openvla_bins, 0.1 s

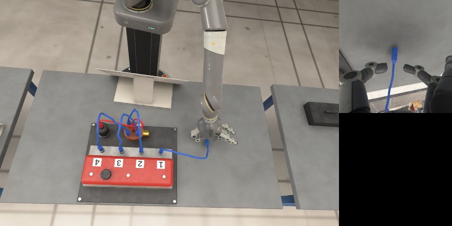R 196 134 1051, 10 65 75, 99 -4 -10, 37, tips 0 -31 158, 30 124 157, 0 29 161, -30 125 157. Base. Camera 1055, 11 -42 -90

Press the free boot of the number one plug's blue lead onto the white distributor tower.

128 129 129 132 129 127 62 128 128 128 128 128 128 128 128 128 128 128 128 128 128 128
